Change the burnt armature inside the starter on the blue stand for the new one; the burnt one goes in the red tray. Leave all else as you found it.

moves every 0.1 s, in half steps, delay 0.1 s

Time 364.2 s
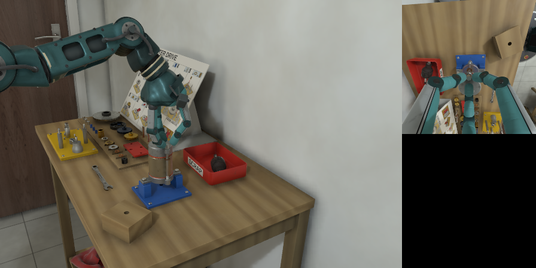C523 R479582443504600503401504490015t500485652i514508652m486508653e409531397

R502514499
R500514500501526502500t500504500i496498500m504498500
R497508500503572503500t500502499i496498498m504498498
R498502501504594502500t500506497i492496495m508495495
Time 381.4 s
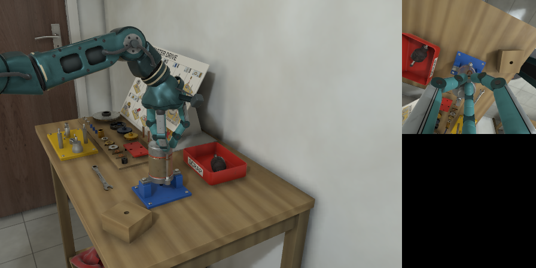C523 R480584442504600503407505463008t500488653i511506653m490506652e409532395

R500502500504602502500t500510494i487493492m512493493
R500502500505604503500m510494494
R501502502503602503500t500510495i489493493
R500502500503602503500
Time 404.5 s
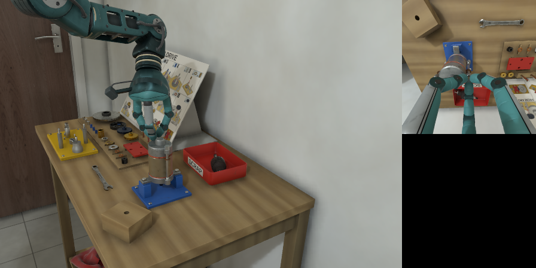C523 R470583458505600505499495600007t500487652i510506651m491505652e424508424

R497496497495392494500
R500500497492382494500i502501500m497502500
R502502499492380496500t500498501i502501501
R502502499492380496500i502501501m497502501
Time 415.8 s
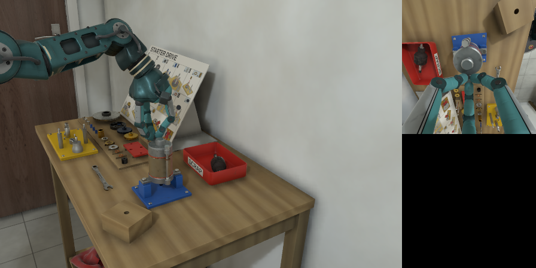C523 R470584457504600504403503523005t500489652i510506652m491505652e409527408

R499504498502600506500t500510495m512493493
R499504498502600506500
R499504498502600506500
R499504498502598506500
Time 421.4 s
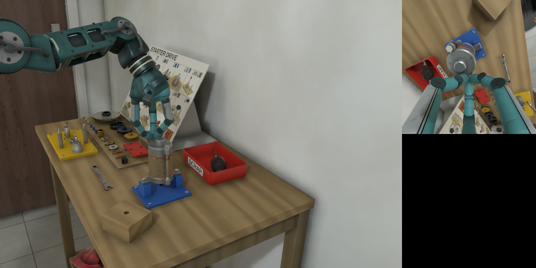C523 R470584457504600505418500557005t500489651i509505651m490506652e413523413

R500504500501602504500
R499502498504598505500
R499502498504588505500
R502504499502578506500
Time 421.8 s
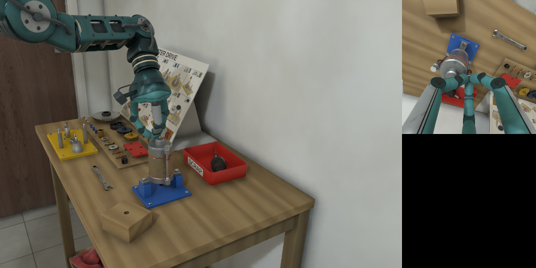C523 R470584457505600505467497594005t500490651i509505651m490506652e420513421

R502500499503562503500t500505498i494496496m507496496
R499492498504534499500t500501500i499499500m501500500
R499486498503488497500t500499500i501500500m499500500
R499488498499434496500t500499500i501501500m499501500
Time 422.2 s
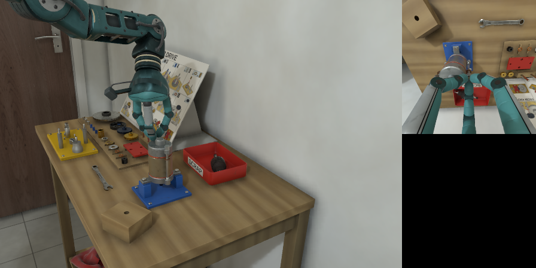C523 R470584457505600505500495600007t500489652i510506652m489506652e426505425

R499494498495396494500t500498499i501501499
R499500498493382495500t500498500i502501500m498501500
R500500500492382496500t500497500i503501500m498501500
R500500500492380496500t500498501i502501501m498501500
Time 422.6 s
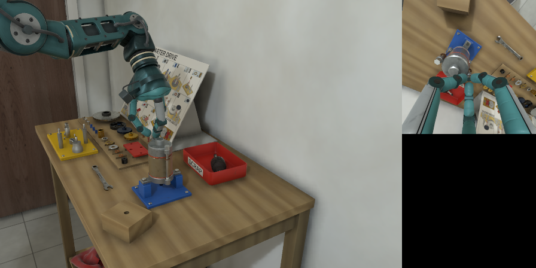C523 R470583457504600505426499567010t500487651i512507652m488507652e414521415

R500502500493380495500t500498501i502501501
R499502498495380497500
R499500498496382495500
R502498499498388494500
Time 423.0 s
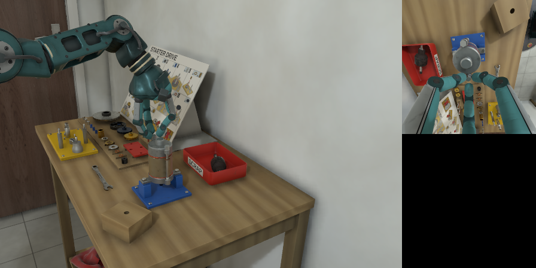C523 R470583457502600503401503487014t500485652i513508652m487508652e407529404

R502500499498404494500
R503500500499444496500
R503500500499480498500
hold
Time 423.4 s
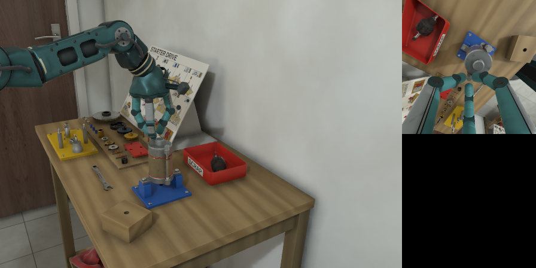C523 R470582457504600504417505445014t500485652i513508652m487508652e407531399

hold
R499510498t500503500i497498500m502499500
R499516498501508502500t500504500i496498500m503498500
R499514498501540502500t500504500
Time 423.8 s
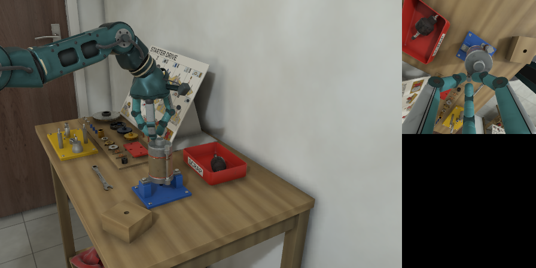C523 R470584457504600503416505445012t500486652i512507653m488507652e407531399

R499506498503576503500t500500499m501500500
R497504500504596505500t500504497i496497497m505497496
R498504501504600505500t500509495i492495495m511494493
R500504503503602503500t500511495i491495494m513492492
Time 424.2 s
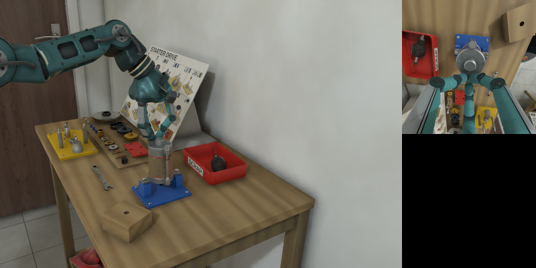C523 R470584457503600505400503504007t500488651i509505651m489506651e408529405

R498502501503602503500t500509496m511493493
R498502501503600503500i490494494
R500502500502600506500
R500502500502600506500
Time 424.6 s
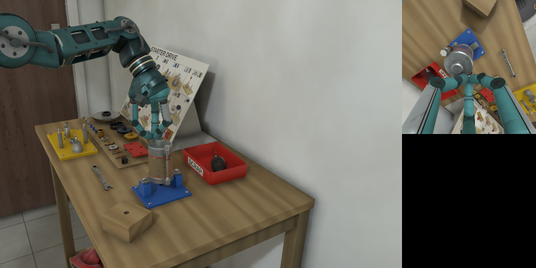C523 R470584457504600505428500570005t500489651i509505651m490506651e414520416

R500502500502600506500
R500502500503590503500
R502502499503580503500
R502500499503564503500t500504498i494496496m507496496
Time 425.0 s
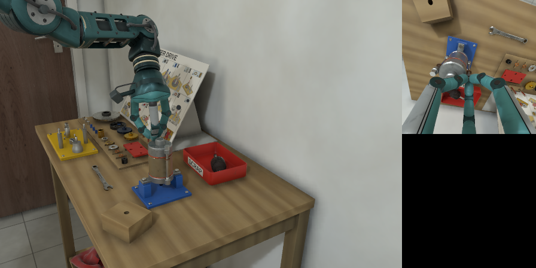C523 R470584457505600504486497599005t500489651i509505651m490506651e424507425

R502492499504536499500t500501500i499499500m501499500
R502486499505494496500t500499500i501500500m499500500
R500488497502438496500t500499500m499501500
R499494498496398495500i500500499
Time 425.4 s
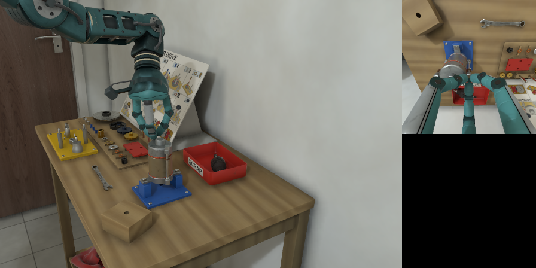C523 R471583457506600506482495598007t500488651i509505651m489506651e422511422

R499500498492384496500i502501500
R500500500490380495500t500498501i503502501m499501501
R500500500492380496500t500497501i503502501m498501501
R500502500495382497500
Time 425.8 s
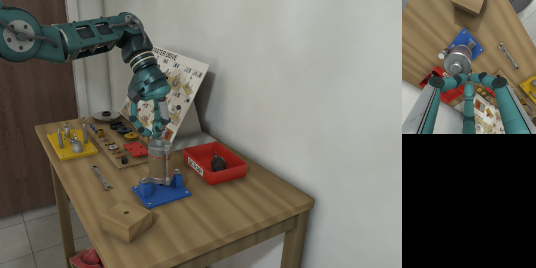C523 R470583457504600505420500560010t500487652i511507652m488507652e414521415

R500500500495380497500i502501501
R499500498495382494500
R499500498496386495500
R500502497496400495500t500503500i497498500m502499500
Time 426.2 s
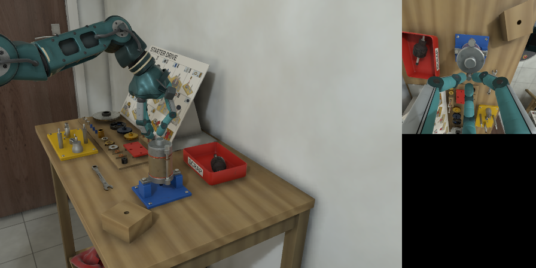C523 R470583457503600503405503469014t500485652i513508653m487508652e407530402

R503508500499440496500t500504500i496497500m504498500
R503516500502488499500t500504500
R499514498503540503500t500501499i497498498m502499499
R497506500503578503500t500505498i493496496m507496496
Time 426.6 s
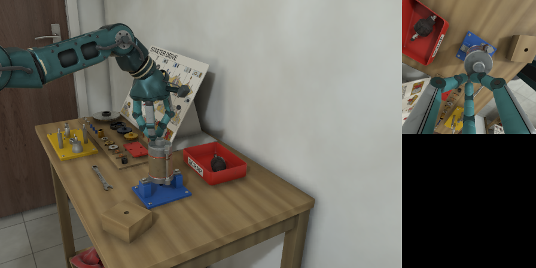C523 R470584457503600504410505456008t500487652i510506652m489506653e407531400

R497506500503598503500t500509495i489494493m512493492
R498504501504602505500t500511495i489493494m513492493
R500502500504602505500m512493493
R499502498501602504500i488493493
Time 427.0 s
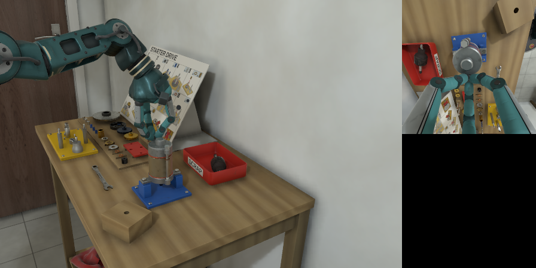C523 R470584457503600505403502524005t500489651i509505652m490506652e409527408

R500504500501602504500
R500504500501600504500i489493493
R500504500502600506500
R502504499502598506500
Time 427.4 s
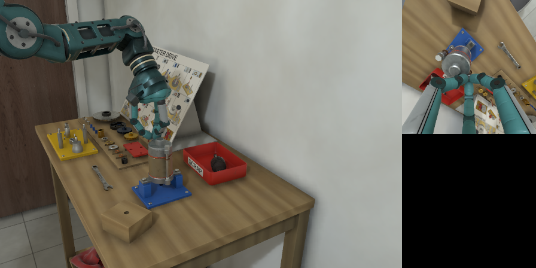C523 R470584457504600505436499577005t500489651i509505652m490506652e415520416

R500504497503590503500
R500504497503582503500
R502500499503562503500t500504498i494496497m506496497
R500492497503532500500t500499500i499500500m501500500
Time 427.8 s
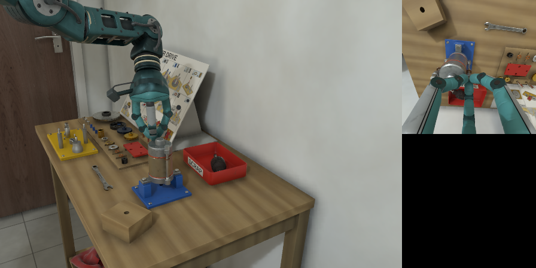C523 R470584457505600504493496600005t500489651i509505652m490506652e424507424

R500488497503484497500t500499500i501500500m499500500
R500490497499430496500t500499500i501501500m498501500
R499494498495394494500t500498500i501501499
R497498500493382495500t500499500
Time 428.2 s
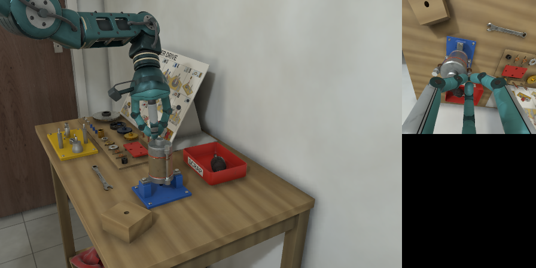C523 R471583457505600506469496595008t500488651i510506652m489506652e421512421

R497500500492380496500t500499500i502501500m498501500
R500502500492380496500t500498500i502501500
R500502500492380496500t500498501i502501501
R499500498493380495500t500498501m499501501
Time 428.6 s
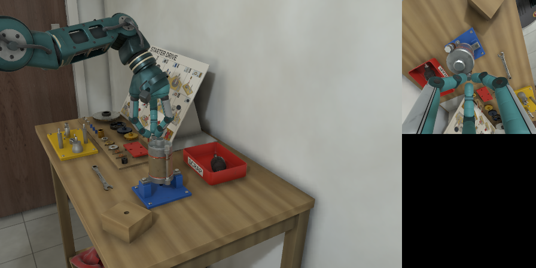C523 R470583457503600504404502527012t500486652i513507652m487507652e410526409

R500500497496384495500
R500500497496388495500
R502502499499406496500t500504500i496498500m504498500
R503510500500448497500t500505500m505497500
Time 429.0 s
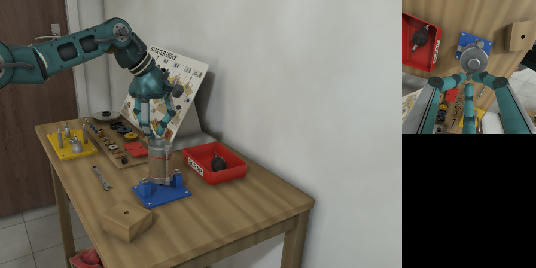C523 R470583457503600503410504458014t500485652i513508653m486508653e407530401

R503516500500498500500t500501500i499499499m501499499
R499512498501550502500t500504498i494497497m506497497
R497506500503584503500t500506497i492495496m509495495
R497504500504598505500t500508496m510494495
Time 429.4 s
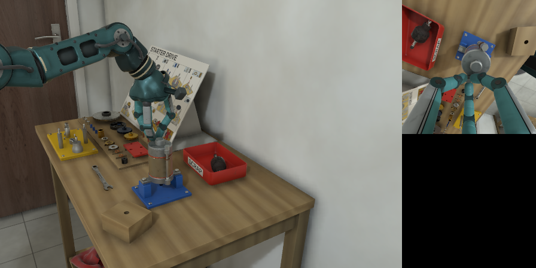C523 R470584457503600504406505466007t500487652i509505651m489506652e407531400

R500502500504602505500t500509496i493496497m510494495
R500502500501602504500i491495495m510494494
R499504498501600504500t500509496i489494494m511493494
R499504498501600504500t500509495i488493493m512492492
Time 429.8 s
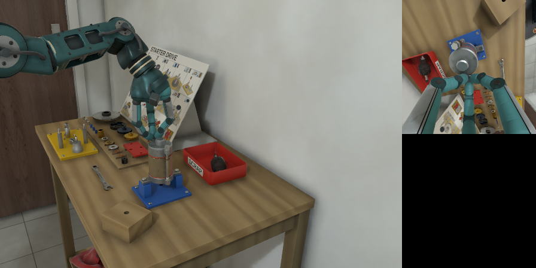C523 R470584457503600505407501537005t500489652i509505652m490506652e410526409

R500504497501600504500
R502504499502600506500
R500504497504598505500
R500502497503588503500
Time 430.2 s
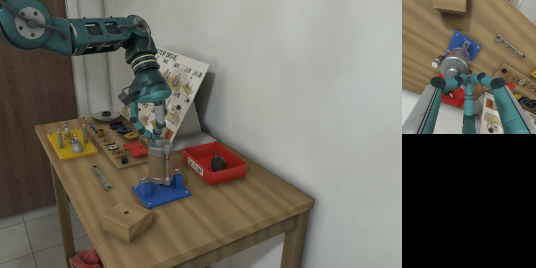C523 R470584457504600505462497592005t500489651i509505652m490505652e420513421

R500502497501580504500t500508496i489493493m511493493
R502498499503556503500t500504498i495497497m505497497
R500490497504524499500t500499500i501500500m499500500
R500486497503472497500t500499500
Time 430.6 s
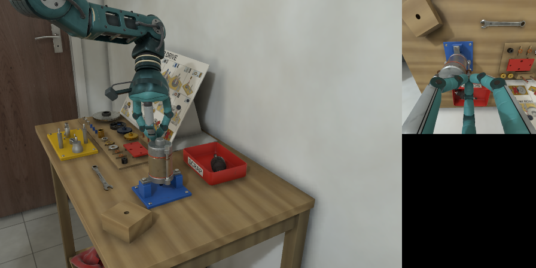C523 R470584457505600504500496600006t500489651i510506652m490506652e426504426

R499490498499420496500t500498500i501501500m498501500
R499498498493390495500
R497500500490382495500i503502500m497502500
R500500500492380496500t500498501
